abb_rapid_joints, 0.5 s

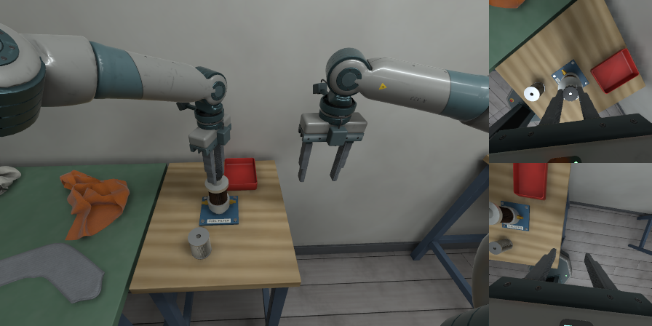R joints 97 69 -85 124 -82 98 -105, 473 -375 215, 0 1 -100, -34 -94 -1, 72. L joints 111 -11 -122 67 125 -68 109, 629 -148 166, 0 0 -100, 69 -72 0, 36. Torso joints 687. Base. Head -22 39. Camera 135 -36 622, 71 -29 -64, -38 -93 0
T_ROB_R: MoveAbsJ [96.7,69.2,-85.1,123.8,-82.0,97.6,-105.1], vmax, fine, tool0;
T_ROB_R: g_MoveTo 72.3;
T_ROB_L: MoveAbsJ [111.0,-10.6,-121.8,67.4,125.0,-68.0,109.0], vmax, fine, tool0;
T_ROB_L: g_MoveTo 35.8;
Set_torso [686.9];
Set_base [0.0,0.0,0.0];
Set_head [-22.1,39.4];

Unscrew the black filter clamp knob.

T_ROB_R: MoveAbsJ [96.7,69.2,-85.1,123.9,-82.0,97.5,-105.0], vmax, fine, tool0;
T_ROB_L: MoveAbsJ [114.2,-12.7,-128.0,67.3,132.7,-64.4,158.2], vmax, fine, tool0;
T_ROB_L: g_MoveTo 25.5;
Set_base [0.0,0.1,0.0];
